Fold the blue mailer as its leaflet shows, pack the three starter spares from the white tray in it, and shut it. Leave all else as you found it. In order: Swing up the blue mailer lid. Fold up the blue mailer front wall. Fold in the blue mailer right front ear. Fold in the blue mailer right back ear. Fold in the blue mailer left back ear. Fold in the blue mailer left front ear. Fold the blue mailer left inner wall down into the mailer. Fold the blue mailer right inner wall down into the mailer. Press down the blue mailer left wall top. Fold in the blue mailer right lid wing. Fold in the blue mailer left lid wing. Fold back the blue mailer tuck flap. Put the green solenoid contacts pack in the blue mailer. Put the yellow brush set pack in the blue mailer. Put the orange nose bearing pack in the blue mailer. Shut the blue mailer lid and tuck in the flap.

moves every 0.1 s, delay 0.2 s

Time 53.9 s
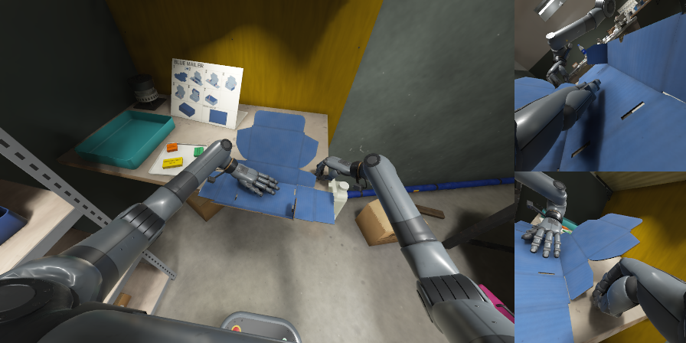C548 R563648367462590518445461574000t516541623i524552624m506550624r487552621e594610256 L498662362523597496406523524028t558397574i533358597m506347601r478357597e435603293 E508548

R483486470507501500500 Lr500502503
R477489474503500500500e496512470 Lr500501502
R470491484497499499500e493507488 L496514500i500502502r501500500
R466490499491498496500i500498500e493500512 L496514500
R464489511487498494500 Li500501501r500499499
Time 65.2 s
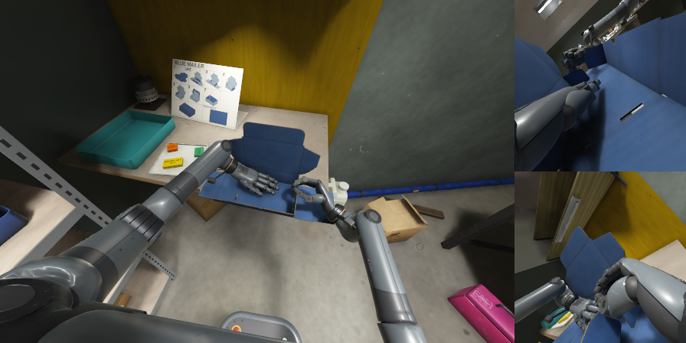C548 R537634343402508520516463592000t518545619i524557622m506560622r486565622e575626226 L498662362523597497405523523028t558397574i533358596m506347601r478356597e435603293 E508548

R501509505502501500500t499475504i502517502m500514502e502499504 Li499501502
Rt499479501m500508500r499507499
Rt499487500r499508499
R502507504498500500500t500497500r499508499 Li500501501
Rt500502500r499506500 Li499500500
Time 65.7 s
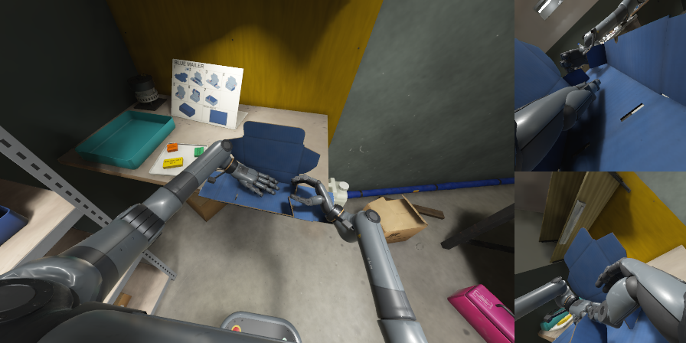C548 R536634343402507521516458590044t517516624i526576625m506576625r485575621e576626227 L498662362522597497405523523028t558397574i533357597m506347601r478356597e435603293 E508548

Rr500503500
Rr500501500
Rr500498500
R502505504496500500500t500498500i500503500m500503500r500501500
R502502504490500501500t500492500i501509500m500509500r499506500
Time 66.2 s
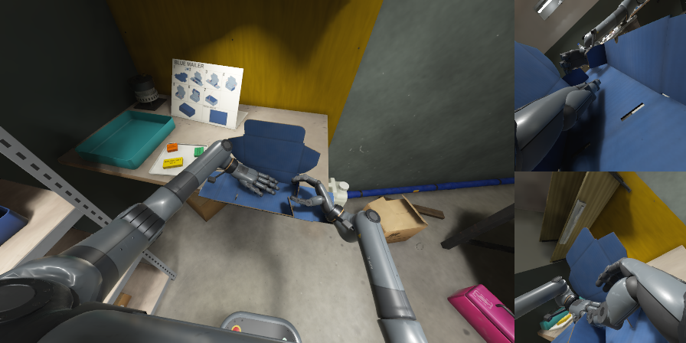C548 R536635343402508521516458589045t517516623i526577625m506577624r484582620e576626227 L498662362522597496405523523028t558397574i533357596m506347601r478356597e435603293 E508548

R502500504483500501500t500487500i501514500m500514500r499513500
R502499503479500501500t500483500i502517500m500517500r499515499
R502499503479500502500t500485501i502517500m500518500r498523498
R502499503480500502500t500483498i502517498m500518499r498525496
R501500503481499501500t500483495i502516494m500518496r497526493
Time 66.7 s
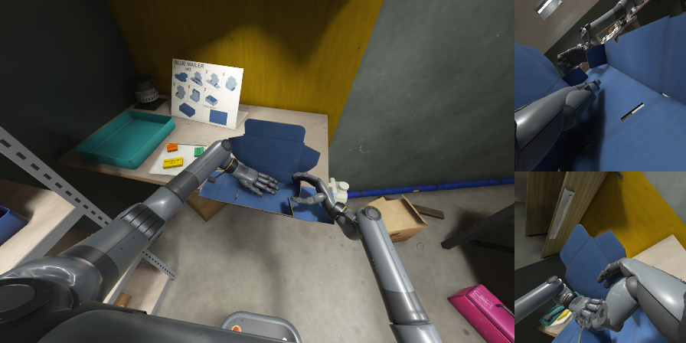C548 R537632344402512518516482597081t517499624i528597625m506596625r483598620e587622224 L498662362522597496405522523028t558397574i533357596m506347601r478356597e435603294 E508548

R500503502485500500500t500485494i501510495r498520491 Lm500527521
R500505501491500499500t500491496i501508496r499513493
R499504499496500499500r499506496
R498500498500501499500r501492504e506496497
R497502496502501499500r501488506e502499495
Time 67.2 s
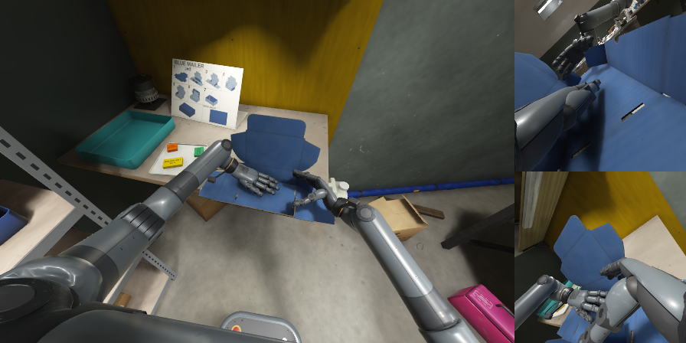C548 R536631342402516515515500599096t517481618i529609622m506614621r480627611e598616224 L498662362523597496406523524028t558397574i533357596m506347601r478356597e435603293 E508548

R497503496503501499500r501488506
R497504497505501499500 Lm500526520
R497505498507500499500
R497507498510500498500
R499509499513500498500
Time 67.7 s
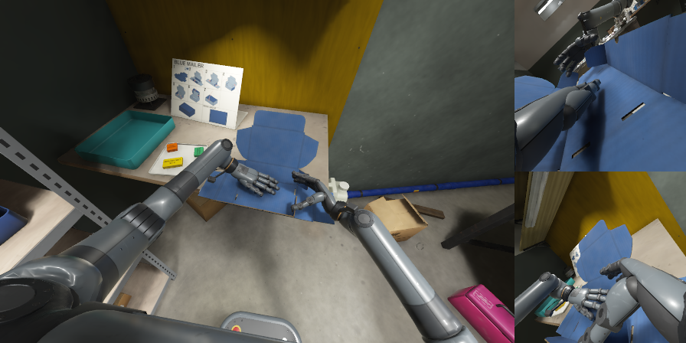C548 R535632340403517518517493598096t517480618i530611622m506614621r481614617e596618221 L498662362523597496406523524028t558397574i533357596m506348602r478356597e435603293 E508548

R500507500509500499500
Li500501500
hold
hold
R502491502 Li499502501
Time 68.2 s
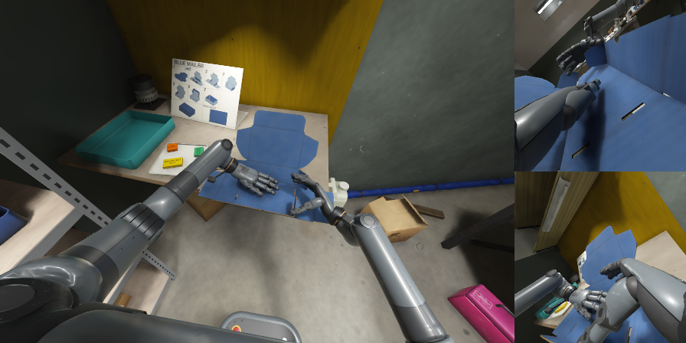C548 R534634339404517520517479596096t518480618i530611622m506614621r481614618e589621219 L498662362523597496406523524028t558397574i533358596m506348602r478356597e435603293 E508548

R507482504498499500500 Li500500501
R517480512492500501500 Li500501501m500525521
R526481519486500503500
R529482523483500503500 Li500501501
R529486523484501502500 Li500501502
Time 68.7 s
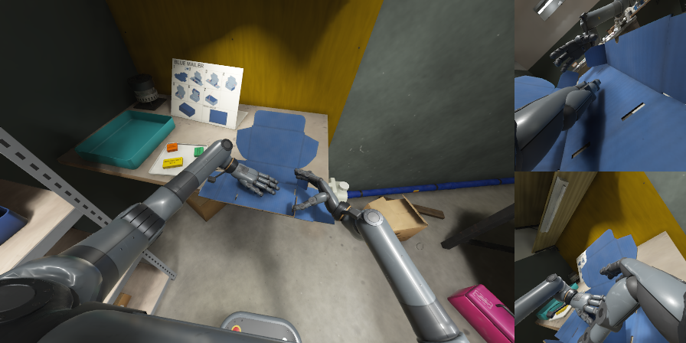C548 R540627341403517518516487598096t517481618i530611622m506614621r481614618e599615223 L498662362522597496406523524028t558397574i533358596m506347601r478356597e435603293 E508548

R527503519 Li500501501
R523521513499500500500 Li500501502m500525521
R510528502502500500500 Li500500501
R497527492502500500500 Lm500525520
R486516486 Li500500501m500524520
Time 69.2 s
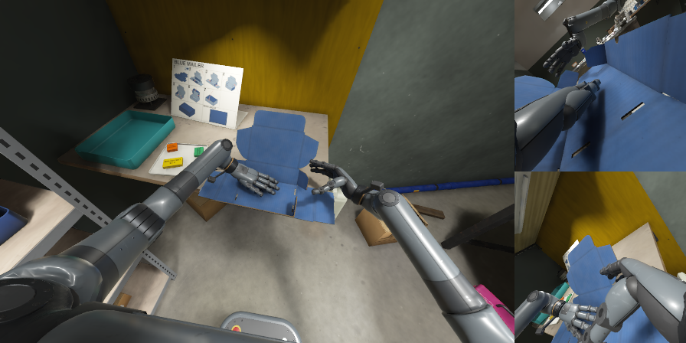C548 R553629349403518516517503599096t517481618i530611622m506614621r481614618e603613229 L498662362523597496406523524029t558397574i533357596m506347601r478356597e435603293 E508548

R478503486499500500500e503499487
R474496490497500501500e508494493 Lm500525520
R473494496496500501500e508494500 Li500501501
R473495504 Li500500499
R474498512499500500500 Li500501500
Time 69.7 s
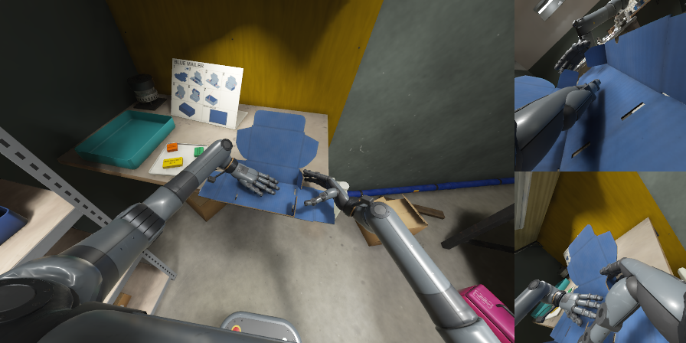C548 R542631343403517516517506598096t517481618i530611622m506614621r481614618e603612225 L498662362523597496406523524028t558397574i533358597m506347602r478356597e435603293 E508548

R477502518 Li500499498
R483505519 Li500499498
R500501509 Li500499497
R518495499 Li500499497m500524519
R526493500 Li500499497
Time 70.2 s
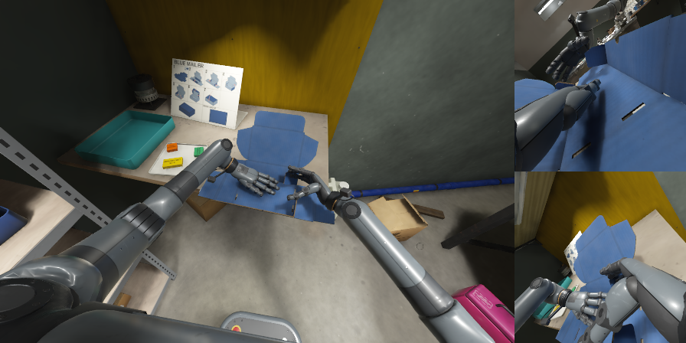C548 R532630349403517515517506598096t517481618i530611622m506614621r481614618e601614232 L498662362523597496406523524028t558397574i533358598m506348602r478356597e435603293 E508548

R525493509 Li500499496
R519489521498500500500 Li500498495m500523518
R513485528496500500500 Li500498495
R507490520 Li500499500
R502498508
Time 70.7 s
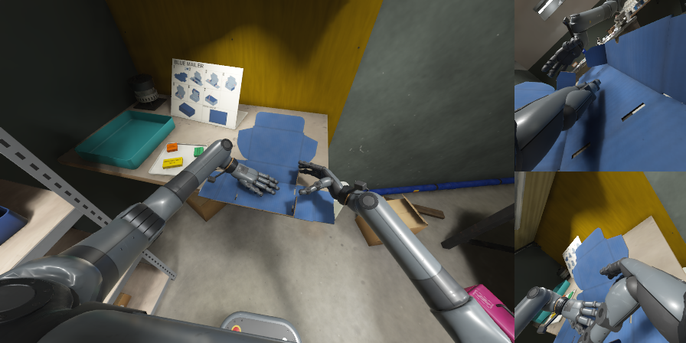C548 R543625353403517515517508598096t517481618i530611622m506614621r481614618e605610236 L498662362523597496406523524028t558397574i533357594m506347601r478356597e435603293 E508548

Li500502503
Li500502502m500525520
R500501502 Li500501501
Li500501501m500525521
hold
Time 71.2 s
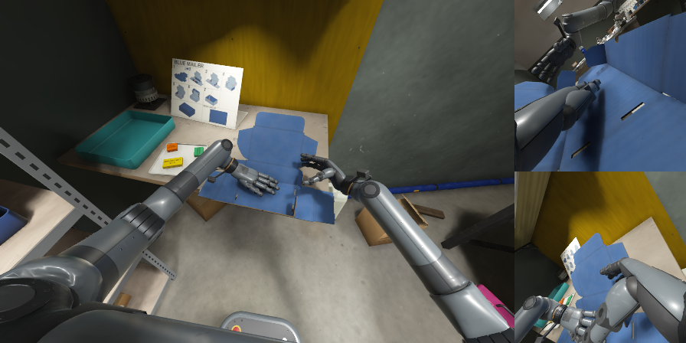C548 R545623357403518515517510598096t517481618i530611622m506614621r481614618e605609238 L498662362522597496406523524029t558397574i533357596m506347601r478356597e435603293 E508548

hold
Li500501502
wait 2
R493512504507500499500t500501500i500498500r500497501 Li500501501
R486521505513500498500t500505502i500496501m500498501 Li500500499
R487518498511500499500t500502501i500500499 Li500500499
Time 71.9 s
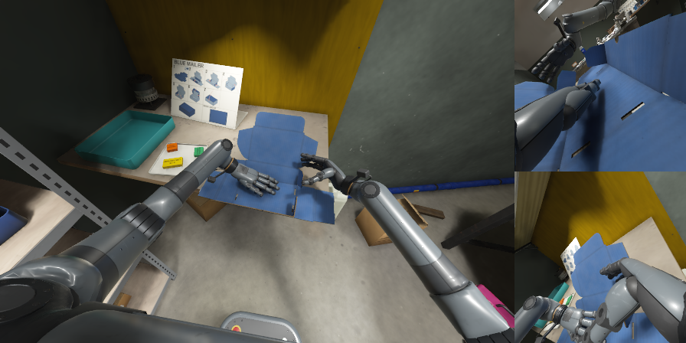C548 R544623357403518515517508598096t517481618i530611622m506614621r481614618e603611238 L498662362522597496406523524029t558397574i533357596m506347601r478356597e435603293 E508548

R492509489506500499500t500502501i500501499r500499501 Li500501501
R494504482503500499500i501507497m500498501
R494501479 Li500502503
R493503478497499501500
R493506480495499501500 Lm500526521
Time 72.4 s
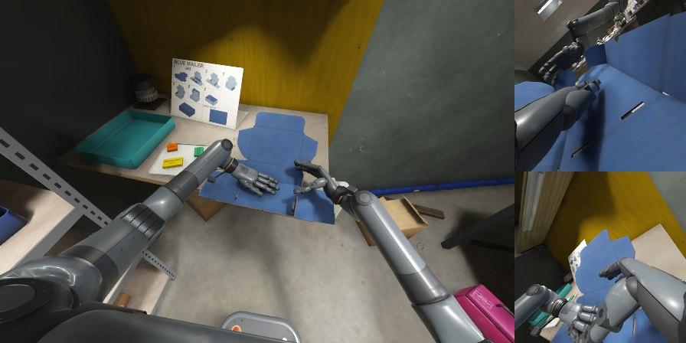C548 R538629350403518518517492598096t517484620i529606623m506611622r482612619e598616230 L498662362522597496406523524028t558397574i533357596m506347601r478356597e435603293 E508548

R494509482499500500500r500498501
R494512484504500500500r500497501 Li500501501
R496514490510500499500
R498513496513500499500
R500510500508499500500
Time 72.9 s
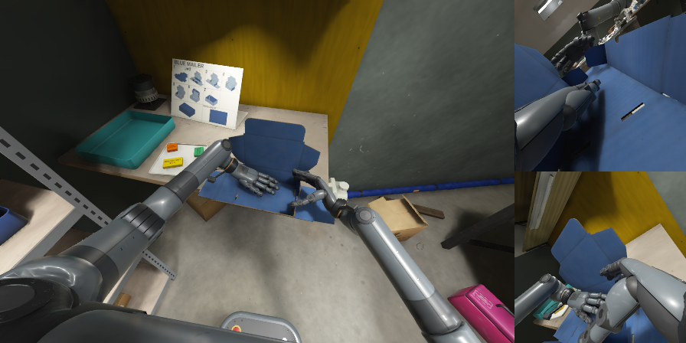C548 R535631341403518519517487598096t517484620i529608623m506611622r482611619e594619221 L498662362522597496405523523028t558397574i533357597m506347601r478356597e435603293 E508548

hold
R501505502499500500500
hold
R500504502t497499500r500497501
hold
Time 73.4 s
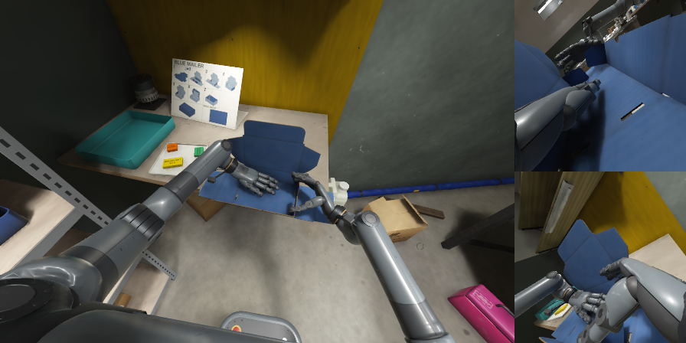C548 R535633340404517521517476596096t519484620i529608623m506611622r482611619e589621220 L498662362523597497405523523028t558397574i533357596m506347601r478356597e435603293 E508548

Rt497501501i500496502m500498502r500495502
R502505506500499501500t498505502i499494502m500496502r501495502
R503506509502498501500t498506503m500495502
R504507511504499501500t498506502m500494501r500496501
R504508510505499501500i499494500r501494500
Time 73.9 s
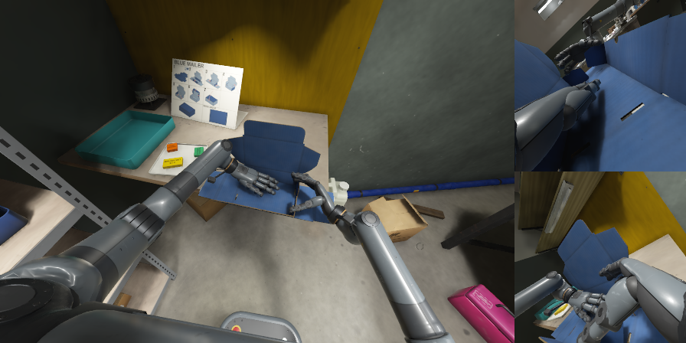C548 R535633341403516520515474595096t519487622i529602625m506607624r482607621e587622222 L498662362522597497405523523028t558397574i533357597m506347601r478356597e435603293 E508548

R503508507t497503501m500495500
Rt496503501m500495500r500495500
Rt495506500i500496500m500495500r501494500
R500507503499500500500t496504500i500495500m500495500r501494500
Rt496503499m500495500r501494501
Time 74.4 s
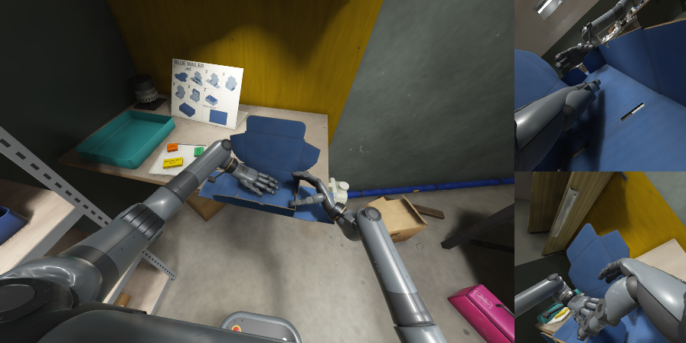C548 R536633343403514520515468594086t521495624i528596625m506600625r483601621e584623224 L498662362522597496405523523028t558397574i533357597m506347601r478356597e435603294 E508548

Rt496502499i500495500m500495500r501493501
Rt496503499i500495500m500495500
R501507503t496506500i499492500m500493500r501492500
R502508504502500500500t497510500i499489500m500488500r501488500
R502508506505500500500t497512500i499490500m500488500r501488500
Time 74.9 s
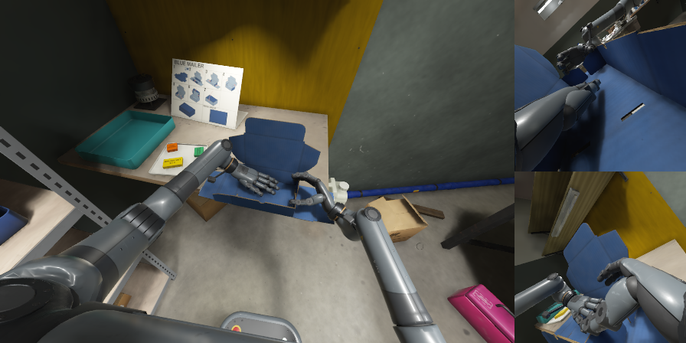C548 R536634343403514520515468594071t520502624i527587625m506592625r483592621e584623224 L498662362522597496405523523028t558397574i533357597m506347601r478356597e435603294 E508548

R501508506505500500500t497510500i500495500m500489500r501488500
R501508505503500500500t497502500i500497500m500495500r500495500
R500507504501500501500t496502500m500496500r500495500
R500507503t496498499m500499500
Rt496507498i500495499m500497499 Li500501500
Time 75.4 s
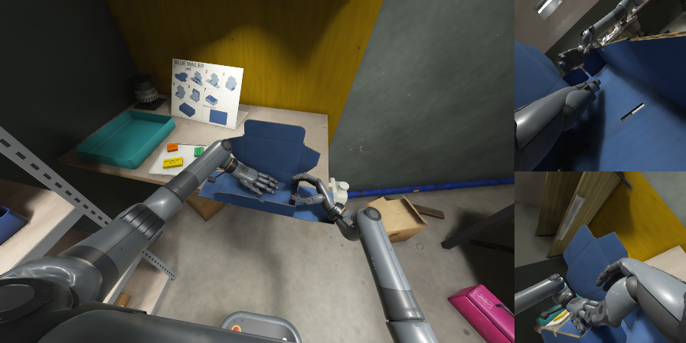C548 R537634344403513522515460590047t521514624i526578625m506579625r484581621e580625227 L498662362522597496405522523028t558397574i533357597m506347601r478356597e435603294 E508548

Rt497515498i499491499m500495499
Rt497514498
Rt498508499i500497500m500498500 Li500502502
Rt499500500i500502500m500501500 Li500501502
R501506503t499495501i500504501 Lm499526521
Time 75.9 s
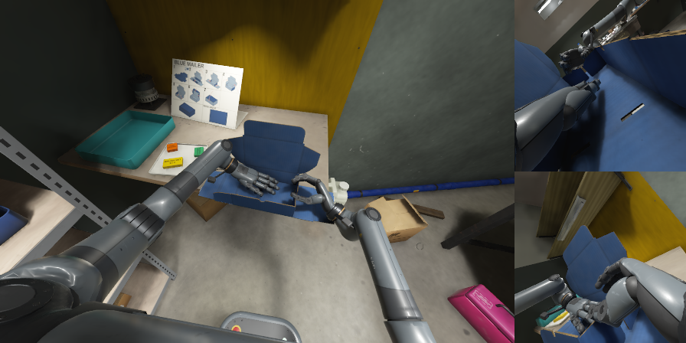C548 R537634344403512522515459590026t518528622i526569624m506573624r484580621e579625227 L498662362522597497405523523028t558397574i533358596m506347601r478356597e435603293 E508548

Rt499493501i500505500m500502500 Li500502502
R501507503498499500500t499492501 L498506500500500505500i500501501
Rt498492501i500503500m500502501 L499497499500500501500
L495483495500500502500i500499499
Rt497493501 L489470492500499503500i500499499m499521515
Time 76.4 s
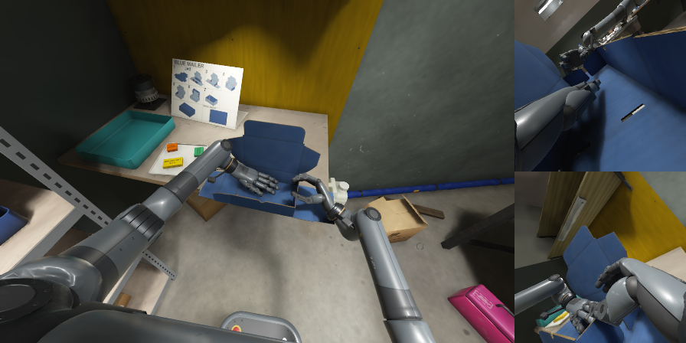C548 R537634344403512521514459590033t520525623i526575624m506576624r485579621e579625227 L498660361525597497406525523024t558397574i533359597m506355610r478356597e433604292 E508548

Ri500501500 L484462491500495503500i500499499m499511507
Rt498493501 L480461493499490503500m500487491
L477462494498487502500m500479484
R500508501 L476463494498486501500m500480484
L476463493499486501500m500488490
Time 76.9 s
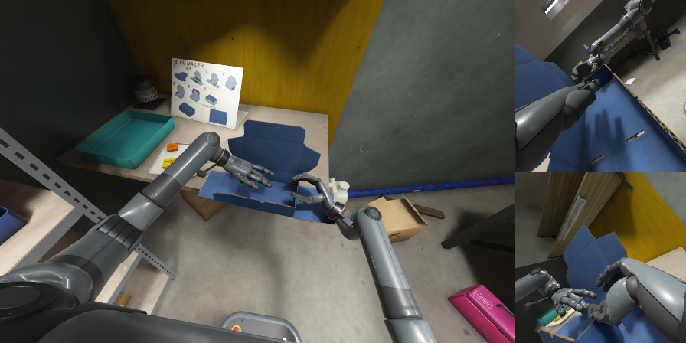C548 R537634344403513521514459590037t519523623i526576624m506577625r485578621e579624226 L491642357522597499403522513018t558397574i533358596m506367619r478356597e418604283 E508548

L477464494499487501500m500492492
L485476497499492501500
Rt497494500 L495492500499497501500
hold
Lm500499499
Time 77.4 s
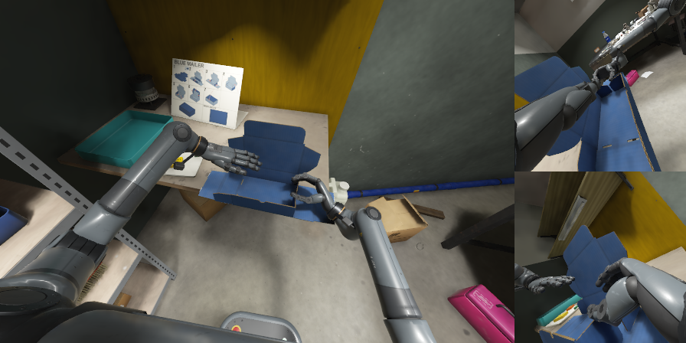C548 R537634344403513521514459590037t520523624i526576624m506577625r485578621e580625227 L480625353521598502403521492028t558397574i533358596m506348603r478356597e409603277 E508548

L500502501
hold
Lt501501500i500501501
Lt515513508i499507508m500505505r500501501
Lt523541526i498518517m500514513r501508508
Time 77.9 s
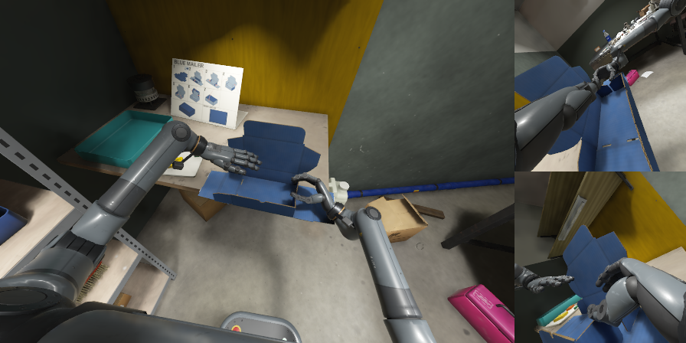C548 R537634344403513521514459590037t520523623i526576624m506577625r485578621e579624227 L480625353521598502402521492028t558397574i533358596m506347601r478356597e408603277 E508548

Lt508570542i497526521m500527518r502515514
Lt468590544i497526518m500533516r503531521
Lt444579527m500528511r502523514
Lt448553509i499512506m500517506r502515508
Lt473526498m500511503r501510504
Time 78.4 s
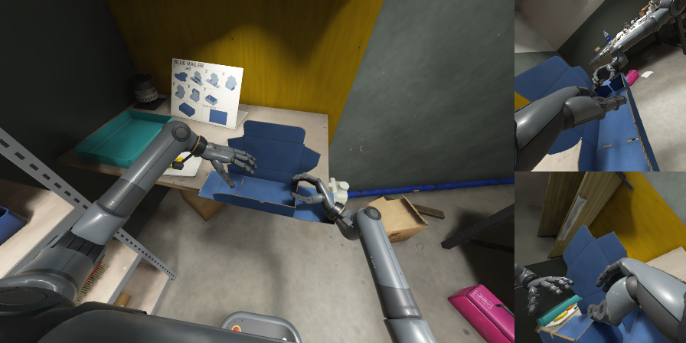C548 R537634344403513521514459590037t520523623i526576624m506577625r485578621e579624226 L480625353521598502402521492085t549487624i530387620m506382622r481383617e408603277 E508548

Lt488511497
Lt494504499m500504500
L499501502500499499500t495494501i500505502m500506500r501507500
L494502505500497499500t497495501
L490503507500496498500t499493501
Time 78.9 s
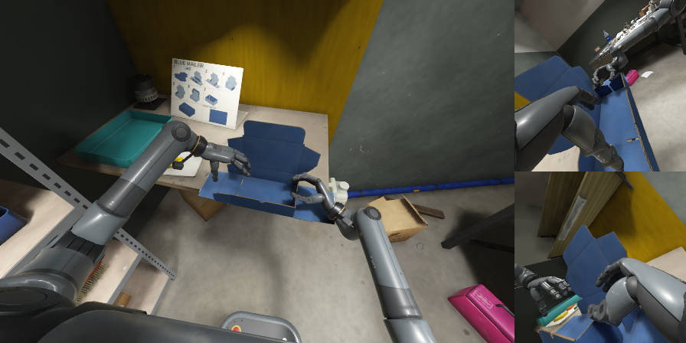C548 R537634344403513521514459590037t520523623i526576624m506577625r485578621e579624227 L480625353521598502403521492096t519512622i529394623m506393625r482392621e408603276 E508548

L488504508500495498500i499506501m500504500r500505500
L488504508500495498500i500505500m500504500r501506500
L489503508500495498500m500504500
L489503507500495499500i500502499m500504500r501506500
L489503507500495499500i500504500m500504500r501506500
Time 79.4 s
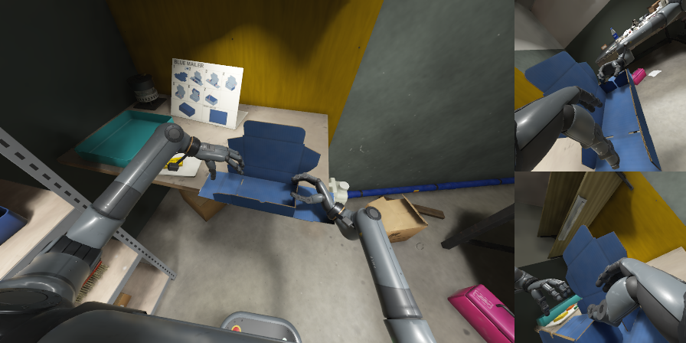C548 R537634344403513521514459590037t520523623i526576624m506577625r485578621e579624227 L474626357524597504404525484087t517505623i528403625m506400625r483402621e407603273 E508548

L489504508501495498500t500505499i500505500m500505500r501506500
L490505509501496497500i500505500m500505500r501506500
L491506510500497497500i500504500m500505500r501506500
L493507512501497497500i500505500m500505500r501506500
L494508513501497497500i500505500m500505500r500505500
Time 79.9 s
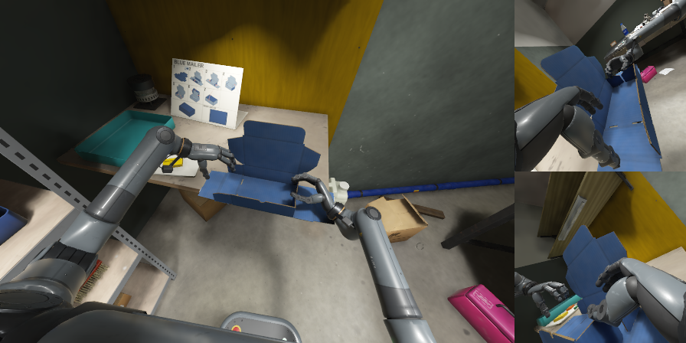C548 R537634344403513521514459590037t520523623i526576624m506577625r485578621e579624227 L468628361528596507408529475084t517509623i528409625m506408625r484412621e406604271 E508548

L494508512501498496500i500505500m500505500r500505500
L493508513501498496500i500505500m500505500r500505500
L493509513501498496500i500505500m500505500r500505500
L493509512501498496500i500505500m500505500r500505500
L493508512501497497500i500505500m500505500r500505500
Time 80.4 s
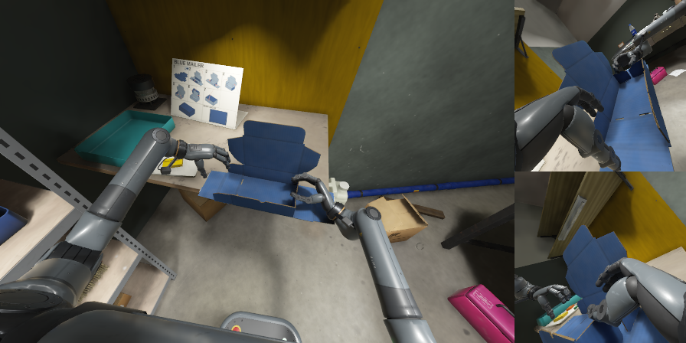C548 R537634344403513521514459590037t520523623i526576624m506577625r485578621e579624226 L464632368535593511411537472077t517509623i527417625m506415625r484419621e409605273 E508548

L494508513501497497500i500505500m500505500r500505500
L496508513501498497500i500505500m500505500r500505500
L498507514501499497500i500505500m500505500r500505500
L500506515501499498500i500505500m500505500r500505500
L502504515501498498500i500505500m500506500r500505500
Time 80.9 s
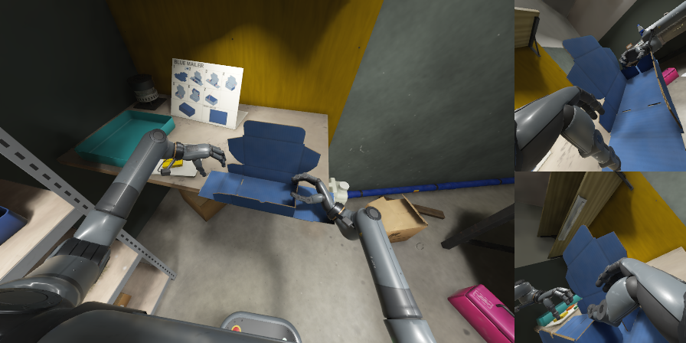C548 R537634344403513521514458590037t520523623i526576624m506577625r485578621e579624227 L461636374540590514415543470070t517509623i526424625m506423625r485427621e412606276 E508548

L503504515i500505500m500505500r500505500
L504504516500499498500i499505500m500506500r500504500
L504505516501498498500i499505500m500506500r500504500
L503504513501498499500i499505500m500506500r500504500
L501502507i499505500m500506500r500504500
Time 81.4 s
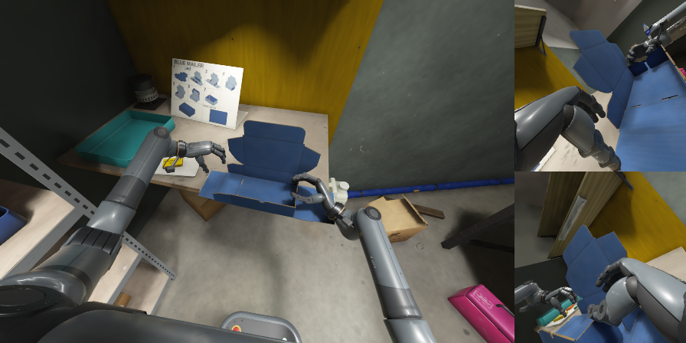C548 R537634344403513521514459590037t520523623i526576624m506577625r485578621e579624226 L462638382543589516417546468063t517509623i526431625m506430625r486433621e417604282 E508548

Li499506500m500506500r500505500
Li499506500m500506500r500504500
Li499506500m500506500r500505500
Li499506500m500506500r500505500
Li499506499m500506499r500505500
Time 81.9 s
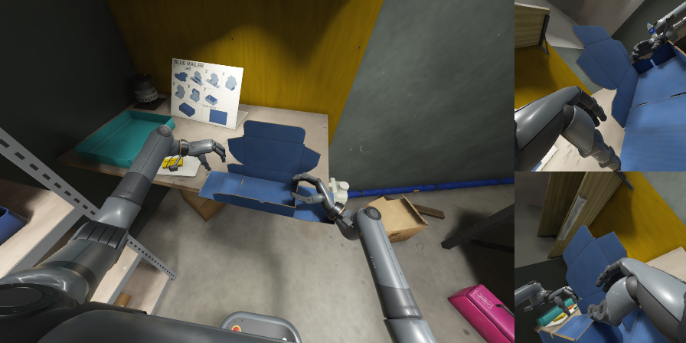C548 R537634344403513521514458590037t520523623i526576624m506577625r485578621e579624227 L463638384543588518418547467054t517509623i525439625m506439625r486440621e417604283 E508548

L501502502i499506499m500506499r500505500
L501502503t500496501i500502499m500501499r500505500
Lt500491502i500502499m500500499
L500501501t500494500i500502500m500502500
Lt500495500m500503501
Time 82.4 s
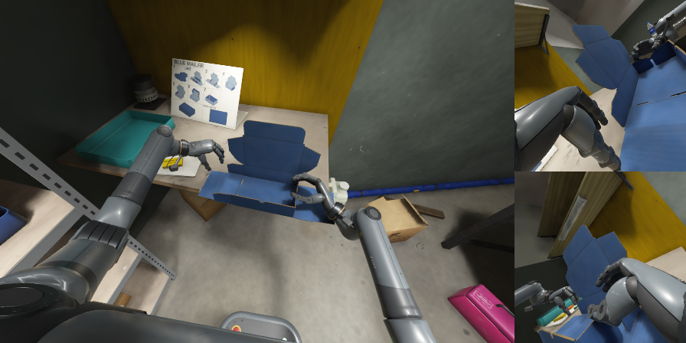C548 R537634344403513521514458590037t520523623i526576624m506577625r485578621e579624226 L463638384543588518418547467044t517506624i524446624m506446624r487448621e418604283 E508548

Li500502501
Lt500496499
Lt500496500
Lt500496500
Lt500493500
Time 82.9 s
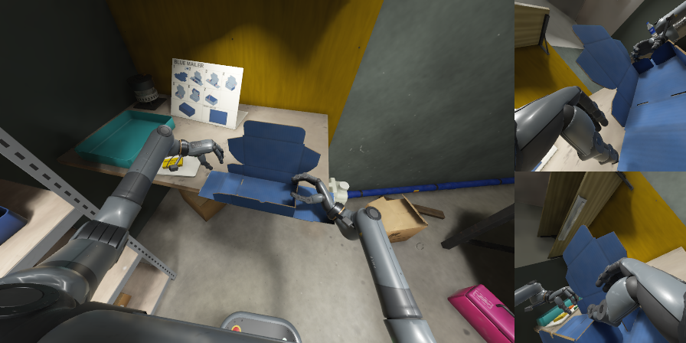C548 R537634344403513521514458590037t520523623i526576624m506577625r485578621e579624226 L463638384543588518418547467033t517499623i524449625m506449625r487448621e418604283 E508548

Lt500493500
Lt500491500
Lt500488500
Lt500486500
Lt500487500
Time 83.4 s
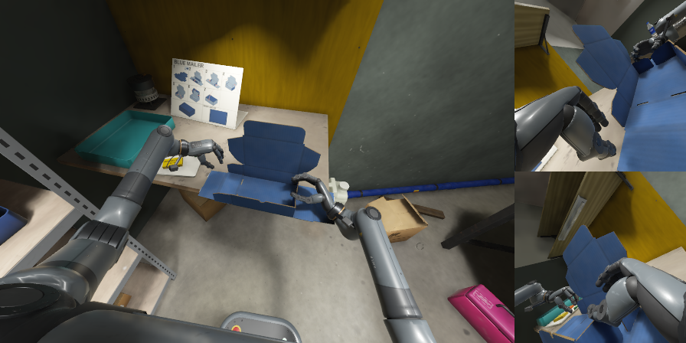C548 R537634344403513521514458590037t520523623i526576624m506577625r485578621e579624226 L463638384543588518418547467023t517488624i524449625m506449625r487448621e418604283 E508548

Lt500489500
Lt500490500
Lt500491500
Lt500492500
L509505504500500498500t500493500
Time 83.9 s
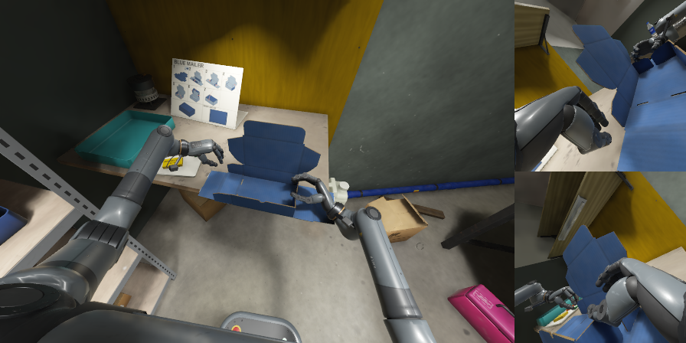C548 R537634344403513521514458590037t520523623i526576624m506577625r485578621e579624226 L463638384543588518418547467006t517471624i524449625m506449625r487448621e418604283 E508548

L522512509501501497500t500493500
L524512501501501497500t500494500
L518507486501500497500t500494500
L509503473501499498500t500498499i500501499
L504501467501499498500t500494498i500503499m500502499
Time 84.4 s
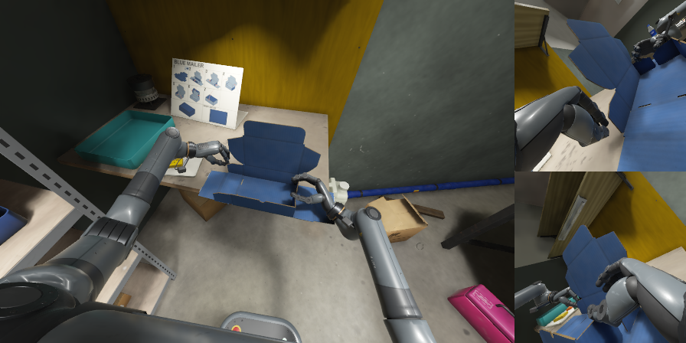C548 R536634344403513521514458590038t520522623i526576624m506577625r485578621e579624226 L471642383548586518420551469000t517462624i524449625m506449625r487448621e421607282 E508548

L508501467500500500500t501490497i500506498m500503499
L517501470498500503500t500493498i500504499m500502499
L526500475497501506500t500497499i500502499m500500499
L531499480497501508500
L534500482497500508500t501497499i500502499
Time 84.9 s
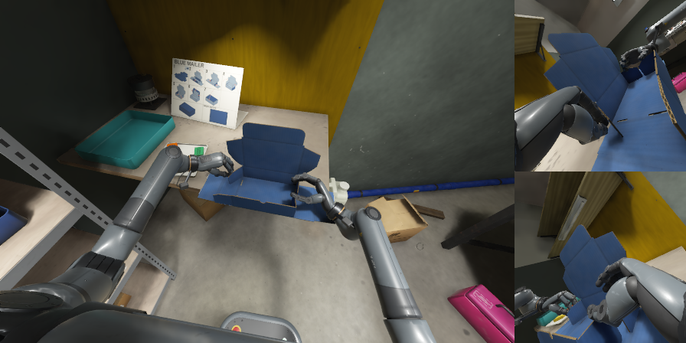C548 R537634344403513521514459590037t520523623i526576624m506577625r485578621e579624226 L479642366544588518418548468000t516460623i524449625m506450624r487448621e417614267 E508548

L534501483497500507500
L532502489498498505500
L529502497499496502500m500501500
L524502503499495500500
L519501508500495500500
